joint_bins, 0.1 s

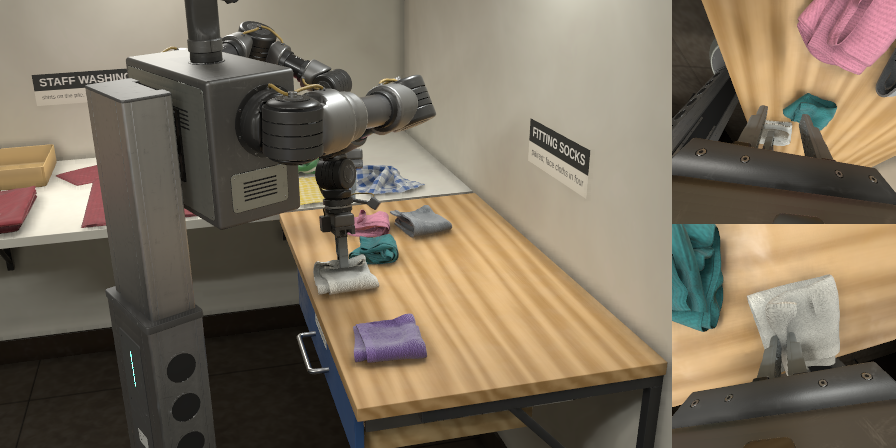R joints 87 -14 -119 96 -71 2 43, 359 10 843, -8 -18 -98, -38 -90 20, 10. L joints 97 32 -118 100 -53 20 34, 483 177 929, -22 -30 -93, 82 -58 0, 45. Torso joints 781. Base. Camera -629 -1363 1608, 54 76 -37, 81 -59 -3

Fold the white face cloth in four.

127 128 128 128 128 127 128 14 128 128 128 128 128 128 128 105 128 128 128 128
